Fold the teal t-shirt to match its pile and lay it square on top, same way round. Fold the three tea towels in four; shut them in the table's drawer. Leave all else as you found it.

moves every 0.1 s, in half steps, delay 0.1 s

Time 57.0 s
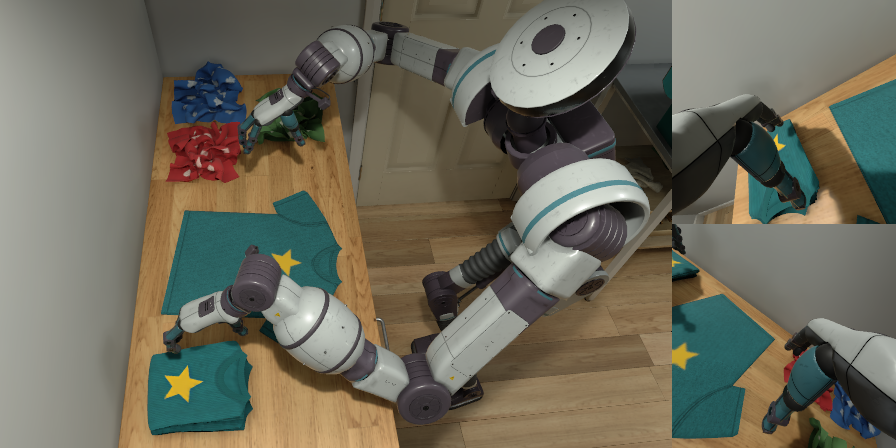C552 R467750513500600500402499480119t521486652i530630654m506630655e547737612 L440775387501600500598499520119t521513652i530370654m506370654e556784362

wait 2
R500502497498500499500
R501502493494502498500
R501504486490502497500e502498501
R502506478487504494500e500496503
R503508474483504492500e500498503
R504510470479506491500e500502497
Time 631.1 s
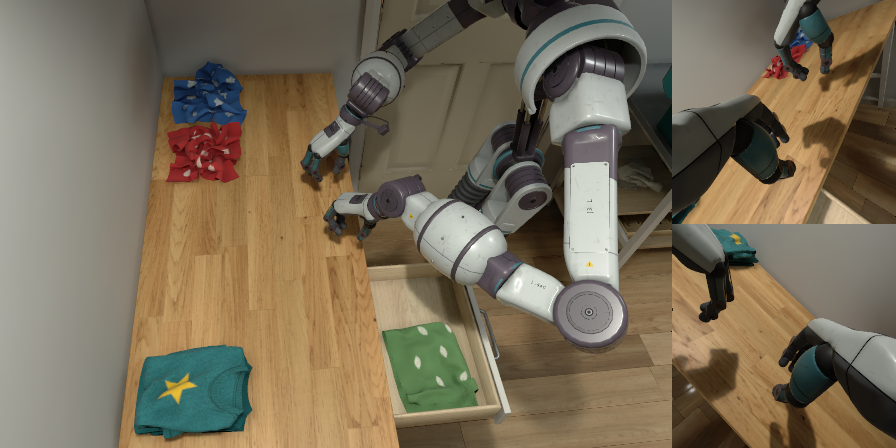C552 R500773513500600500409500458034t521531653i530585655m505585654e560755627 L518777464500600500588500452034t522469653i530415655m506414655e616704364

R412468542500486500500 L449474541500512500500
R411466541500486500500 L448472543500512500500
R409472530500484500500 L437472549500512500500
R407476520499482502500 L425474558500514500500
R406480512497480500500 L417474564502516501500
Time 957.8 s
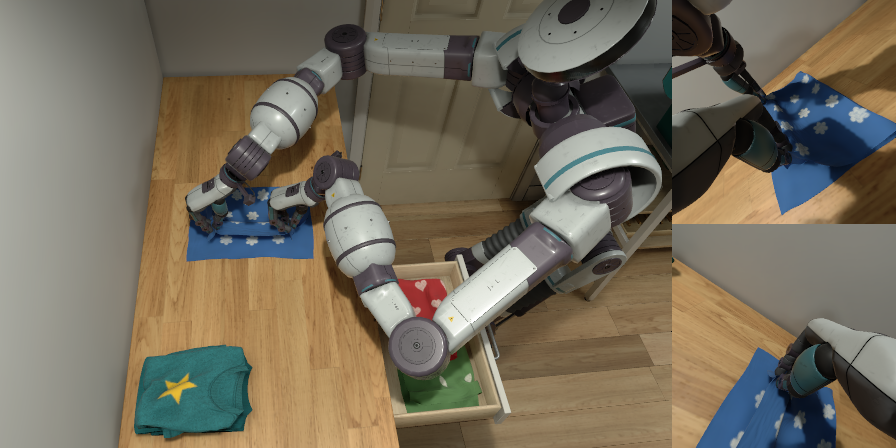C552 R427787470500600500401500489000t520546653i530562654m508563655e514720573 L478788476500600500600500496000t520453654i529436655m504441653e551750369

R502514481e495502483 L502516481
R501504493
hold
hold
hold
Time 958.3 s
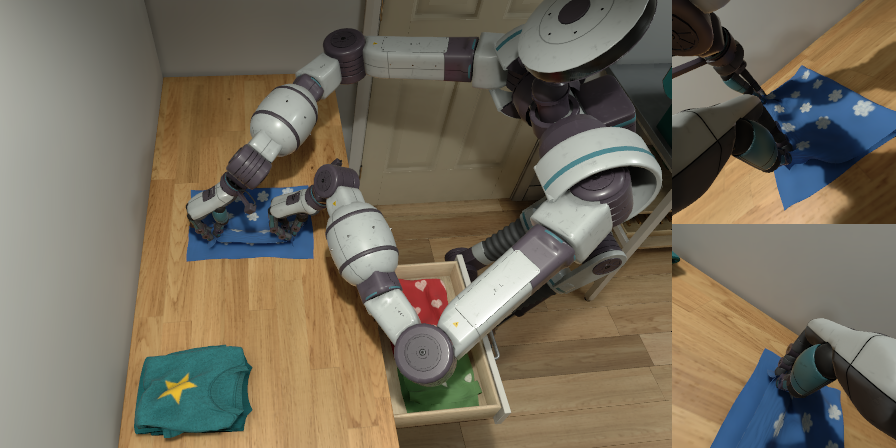C552 R427789467500600500401500489000t520546653i530562654m508563655e513721569 L479791473500600500600500496000t520453654i529436655m504441653e553751366

hold
hold
hold
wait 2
R498506499 L501506498
R500512497 L500512497500498500500
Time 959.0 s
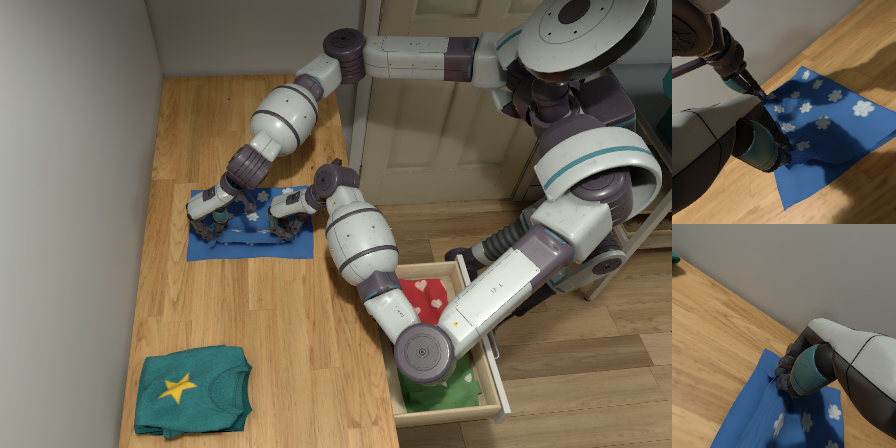C552 R427789467500600500401500488000t520546653i530562654m508563655e513721569 L479791473500600500600500496000t520453654i529436655m504441653e553751366

R501518496 L501516496
R501518496 L500516497
R501518496 L500516497500498500500
R500516497 L500514497
L501508498
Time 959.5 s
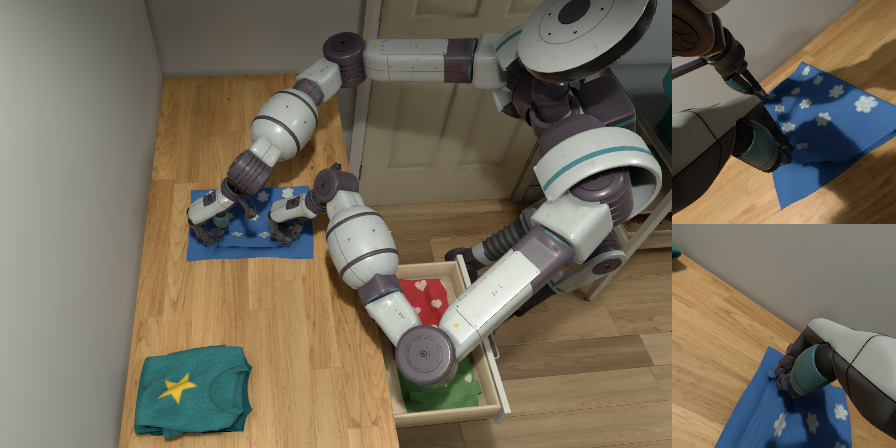C552 R427793466500600500401500488000t520546653i530562654m508563655e513723568 L479795472500600500600500498000t520452654i529436655m504441653e555753366

L501504498
hold
R500500500
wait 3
R501500498
hold
hold
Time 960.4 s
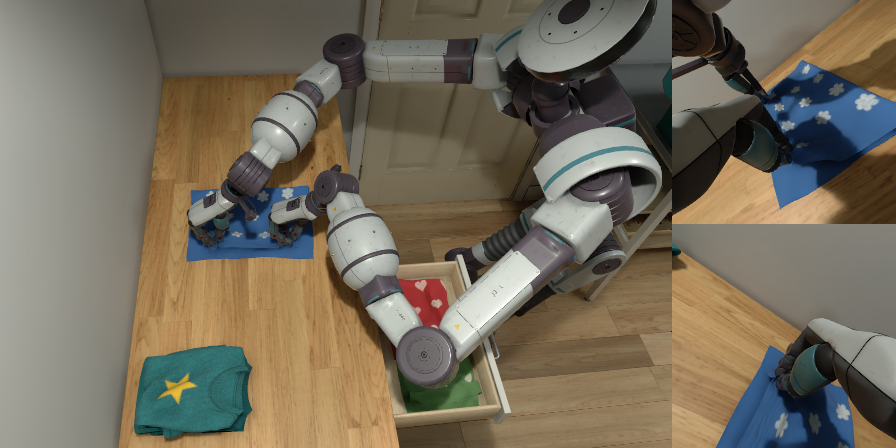C552 R427794466500600500401500488000t520546653i530562654m508563655e513724568 L479796472500600500600500498000t520452654i529436655m504441653e555753366

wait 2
Rt505531487i498483492m499491495 Lt505468486i499522490m502506496
Rt503509496i499503499m498507499 Lt503491495i500501497m501490500
Rt502484499i501522501m498521500 Lt501518500i500477500m501476502
Rt503474500i503533501m499525500 Lt500529500i499471499m500468502
Rt501471501i502528500m500520500 Lt500530501i499473500m501476501
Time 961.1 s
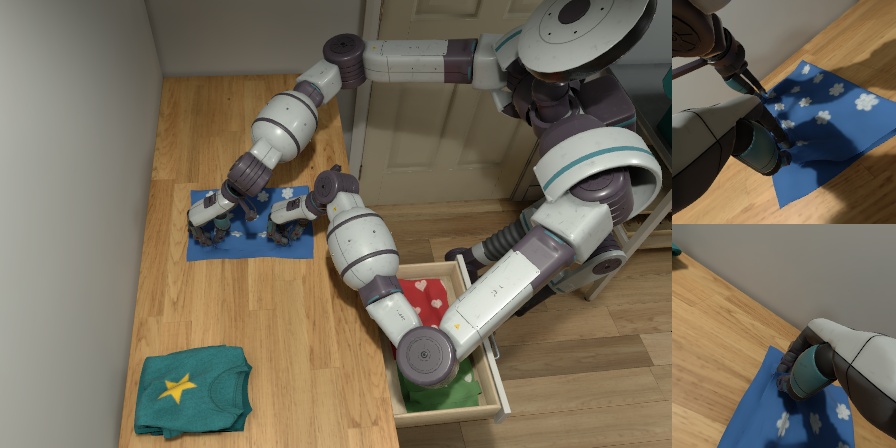C552 R427794466500600500401500488013t521542652i529575655m506576654e513724568 L479796472500600500600500498013t521458653i530425655m505425654e555753366

Rt500485501i500514500m500515500 Lt500515500m501485500
Ri500503499m500508500 Lt500504500i500495500
Rm500504500 Li500499500
Ri500499500 Lt500499500
hold
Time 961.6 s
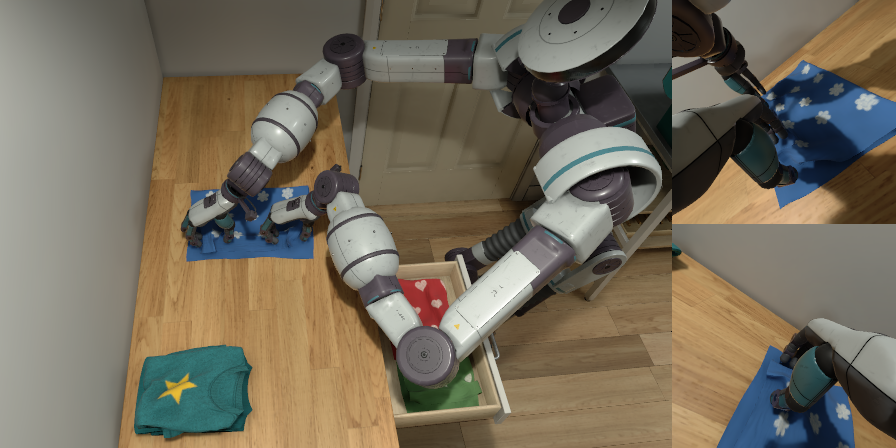C552 R427794466500600500401500488055t521520654i530595655m506595654e513724568 L479796472500600500600500498055t521480653i530405655m506404655e555753366

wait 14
R500482500498500499500t500499500i500502500m500502500 L500482500t500502500i500498500m500498500
R499462502 L500464500e491480495
R499450502 L500450500503500500500e488474496
R502454504501498498500 L500456500e490478497
R502468522501494498500 L494468498500502500500
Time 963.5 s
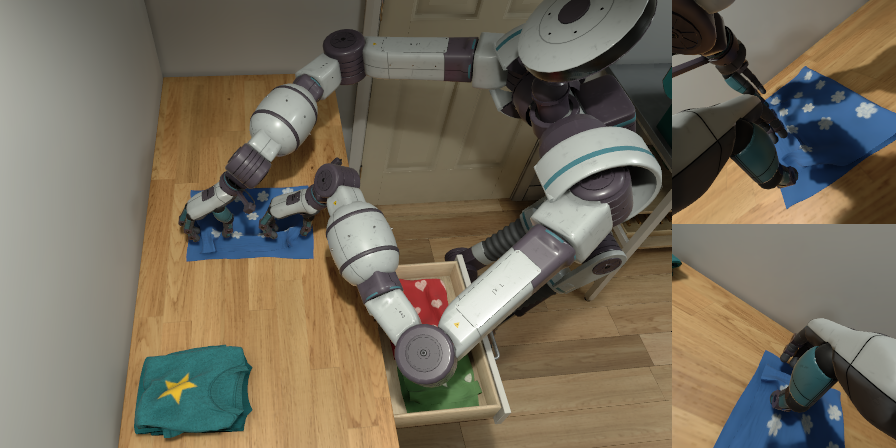C552 R427788466500600499401500489057t521520654i530597655m506597654e513721569 L479790472500600500600500498058t521481653i530403655m506403655e554750366

R502478545500492500500e511480547 L488480496500506500500
R505490563498492499500 L485490493500506500500
R507488565498492499500 L483490492500506500500
R507488562500492500500 L483488492500506500500
R506490559500492500500 L483488492500506500500
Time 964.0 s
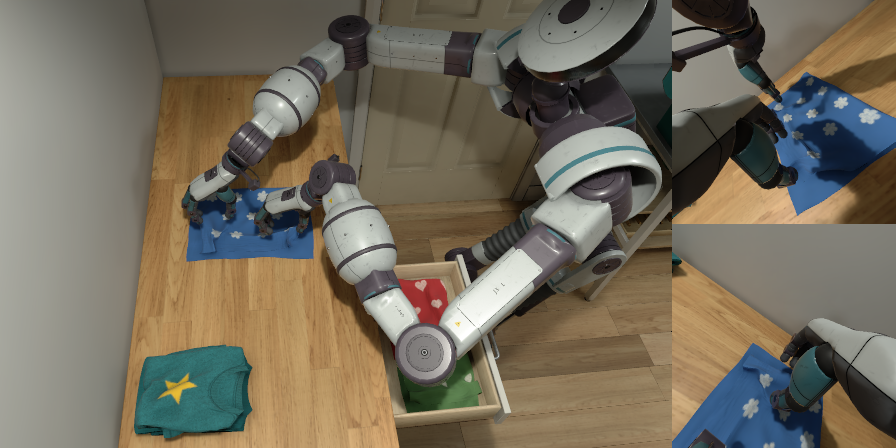C552 R428782479500600500402500482057t521519654i530597655m506597654e516717580 L476784471500600501600500494058t521481653i530403655m506402655e553747365

R506490559500492500500e521488553 L485488493500506500500
R507490562501492498500e523484554 L485490493500506500500
R521492560500492497500e528486558 L476494491500506500500
R533498555498492499500 L470500489
R543502552500494500500 L464502487500504500500
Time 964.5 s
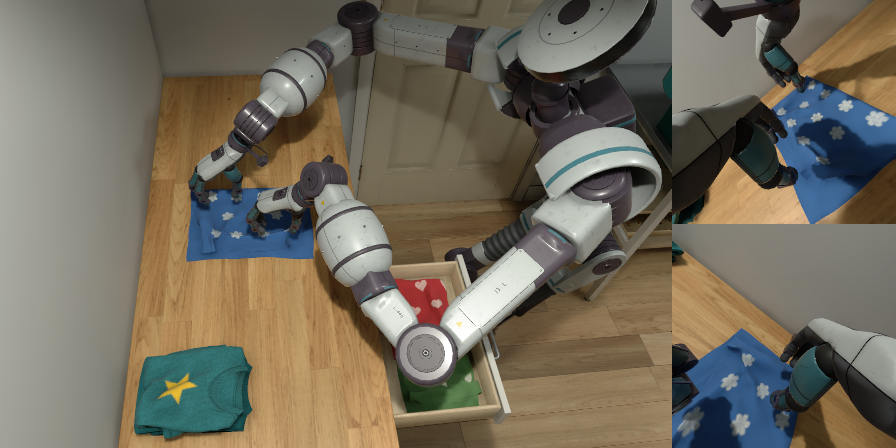C552 R431780492500600500403500475057t521519654i530597655m506597654e522715594 L472782469500600501599500489058t521481653i530403655m506402655e552745363

R544504551500494500500 L464502487500506500500
R543502552500494500500 L466502485
R543504552500494497500 L466500485500504500500
R544504554500494497500 L466502485500504500500e496490499
R540504550500494497500 L466500488502506501500e496488499
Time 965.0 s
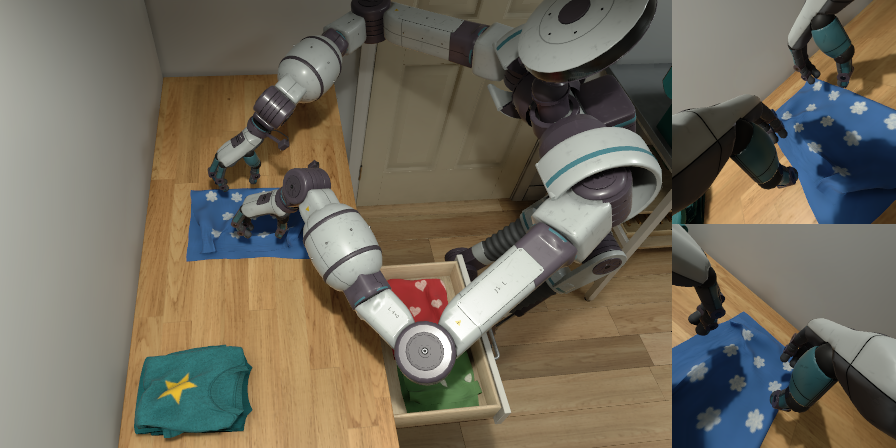C552 R443781507500600500405500470057t521519654i530597655m506597654e532715610 L462782465501600500599499484058t521481653i530403655m506402655e551744364

R525502533 L479502491
hold
R501500498
hold
hold
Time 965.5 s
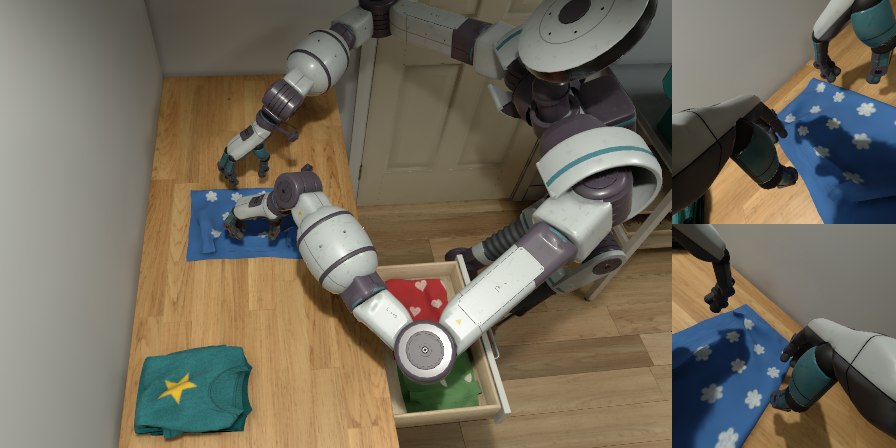C552 R447781512501600500405501468057t521519654i530597655m506597654e537715616 L458783464500600501598500482058t521481653i530403655m506402655e551742364

hold
hold
hold
R500520500500500503500 L489520504499500502500
R499538502e500512497 L477538507
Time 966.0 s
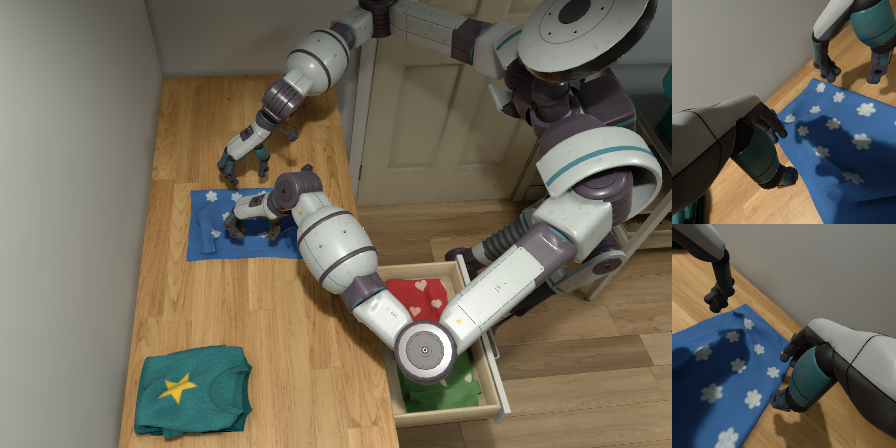C552 R447781512501600500405501468057t521519654i530597655m506597654e537715616 L458783464500600501598500482058t521481653i530403655m506402655e551742364

R500552503e501516498 L468552511499500502500
R497550503500498503500e501516498 L470550509497502503500
R502554501 L482554506
R502552501 L494552501500500503500
R500532500 L500534500
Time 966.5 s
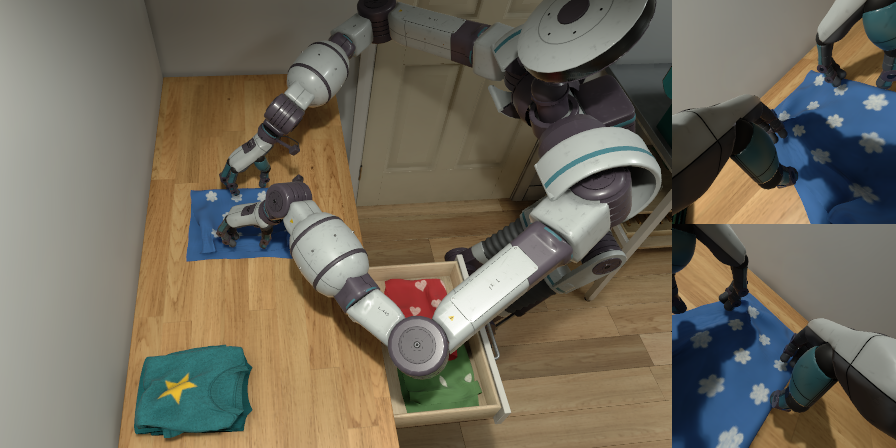C552 R447794513499600500406499467057t521519654i530597655m506597654e537719616 L452796466499600499598501481058t521481653i530403655m506402655e550747368

hold
hold
L500500500
hold
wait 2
L498500499
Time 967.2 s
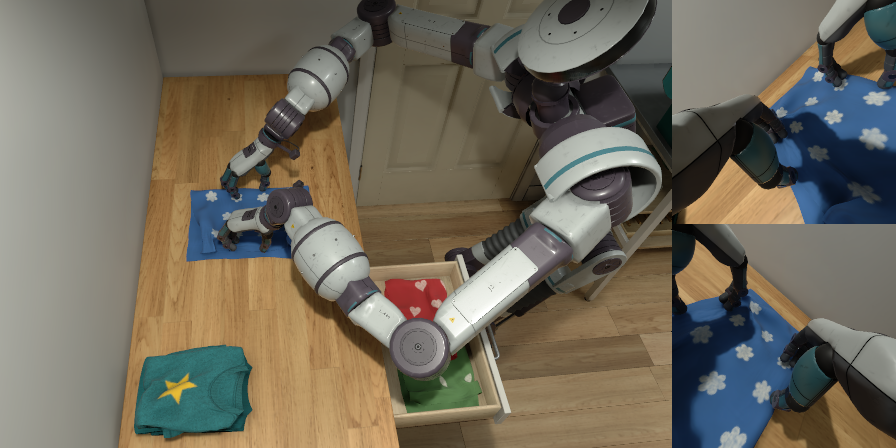C552 R447797513499600500406499467057t521519654i530597655m506597654e537721615 L452799466498600500598502482058t521481653i530403655m506402655e551749369

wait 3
R500502500 L500502500
R500504500 L500506500
R500508500 L500508500
R500508500 L500508500
R500508500 L500508500
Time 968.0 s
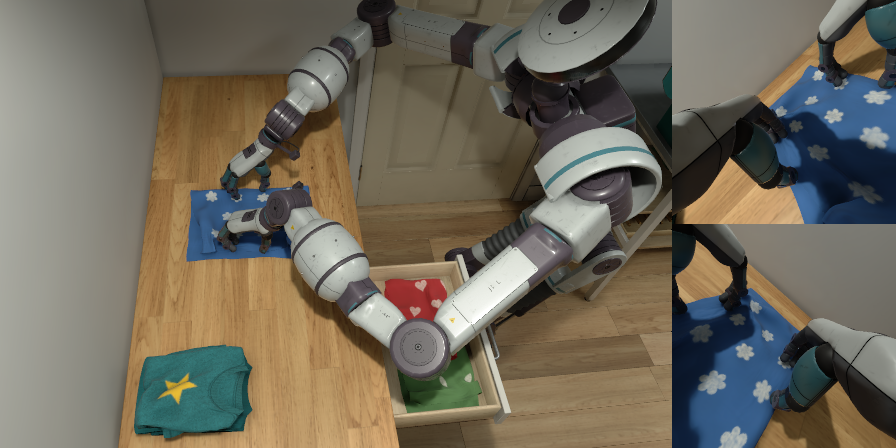C552 R447798513499600500406499467057t521519654i530597655m506597654e537721615 L452800465498600500598502482058t521481653i530403655m506402655e551750369

R500508500 L500508500
R500510500 L500508500
R500510500t500499500
R500510500 L500510500
hold
Rt501499500
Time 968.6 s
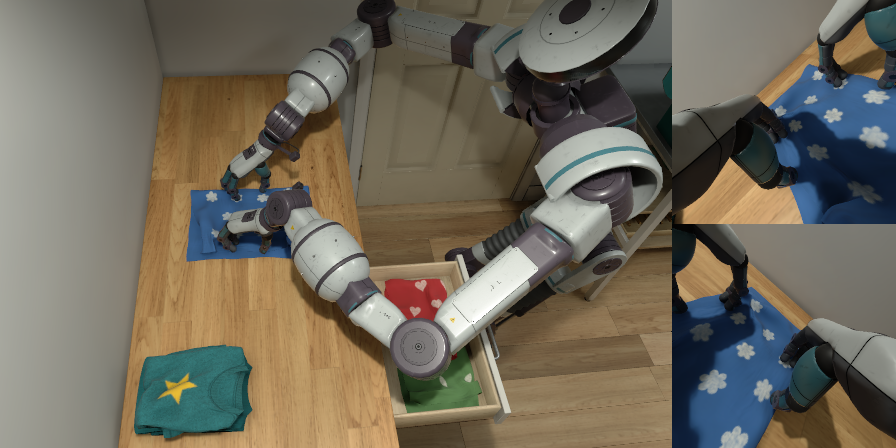C552 R447799513499600500406499467057t521519653i530597655m506597654e537722615 L452800466498600500598502482058t521481653i530403655m506402655e551750369

Lt501501500
Lm500501499
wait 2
Rt502499500
hold
Rt502500500i500499500 Li500501500
Rt501504500i500496500m500496500 Lt501496500i500504500m500503500
Rt500505500i500495500m500495500 Li500505500m500504500
R500510500i500494500 Li500505500
Rt501505500i500494500m500495500 Lt500496500i500505500m500504500
Ri500494500m500495500 Lt500496500i500505500m500504500
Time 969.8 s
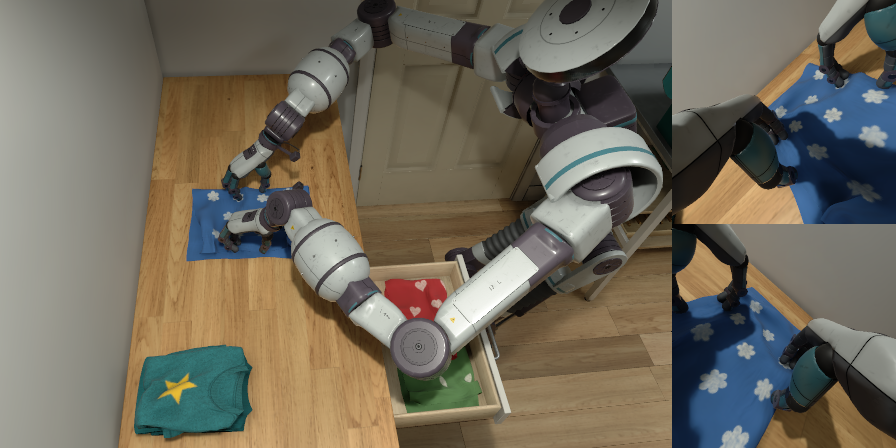C552 R447799513499600500406499467051t520521653i530592655m506593654e537722615 L452800465498600500598501482052t521480653i530407655m506407654e551750369

Rt501505500i500494500 Li500505500m500504500
Rt501505500i500494500m500496500 Lt501495500i500505500m500504500
Rt501505500i500494500m500496500 Li500505500m500504501
Rt501505500i500494500m500496500 Lt501495500i500505500m500504501
Rt501506500i500493499m500496500 Lt500495500i500505500m500504500
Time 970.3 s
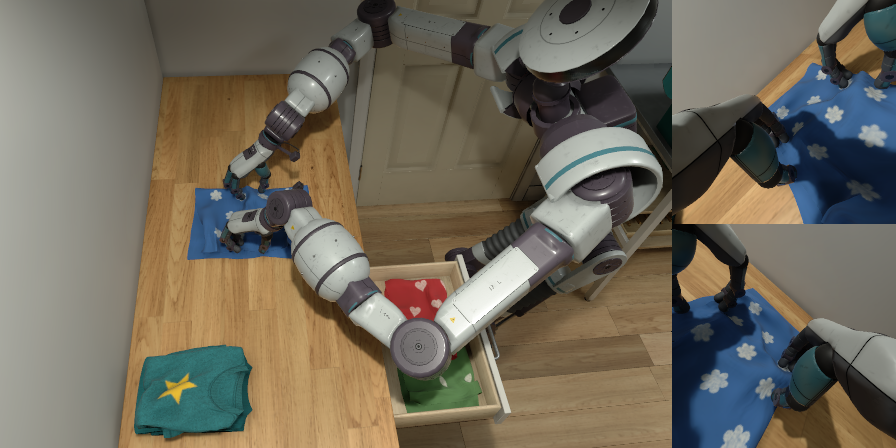C552 R447799513499600500406499467040t521524653i530583655m506586654e537722615 L452800466498600500598502482043t521477653i529415655m506413654e551750369

Rt501506500i500493499m500496500 Lt500495500i500505500m500506500
Rt501506500i500494500m500496501 Lt500494500i500506500m500505500
Rt501507500i500496500m500496500 Li500506500m500505500
Rt501507500i500495500m500495500 Lt501494500i500506500m500505500
R499510502t500507500i500494500m500495500 Lt501494500i500506500m500505500
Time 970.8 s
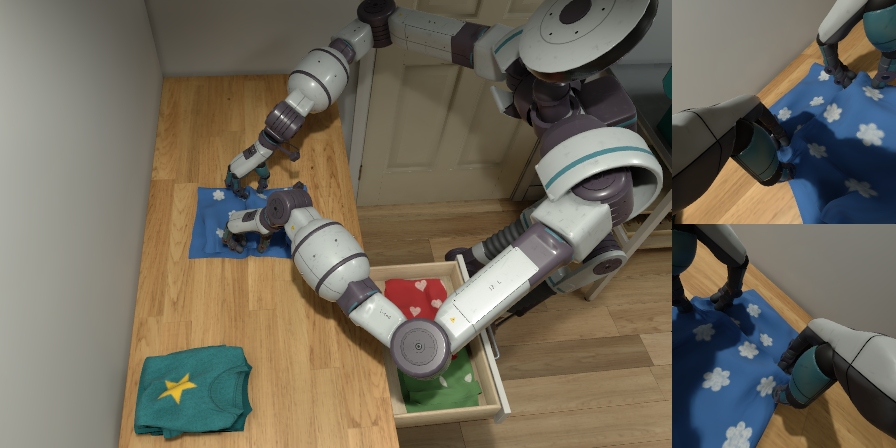C552 R447798513499600500406499467028t521529654i530575655m506579654e537722615 L452800466498600500598502482031t521473653i529423655m506421655e551750369

Rt500508500i500494500m500495500 Lt501493500i500506500m500505500
Rt500508500i500494500m500495500 Lt500493500i500506500m500505500
Rt500508500i500494500m500495500 Lt500493500i500507500m500505500
Rt500509499i500493499m500495500 Lt500493500i500507500m500505500
Rt500509499i500493499m500495500 Lt500493500i500508499m500506500
